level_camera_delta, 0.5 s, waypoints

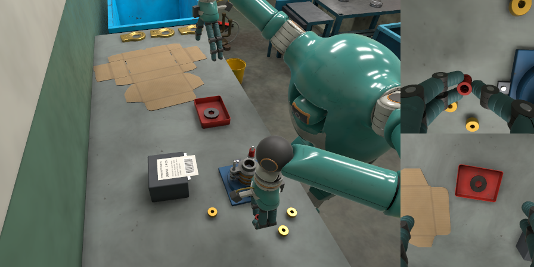R 17 443 874, 0 100 0, 41 0 -91, 126, tips 0 -75 146, 12 74 147, -12 74 147. L 138 651 367, -1 100 -1, -22 1 98, 7, tips 0 12 145, 12 -12 146, -12 -12 146. Base. Camera 715, -1 70 72, 100 1 0

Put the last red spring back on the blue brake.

R500500500 L481418560500499500493t500492497i500506498m500506498 B500500500
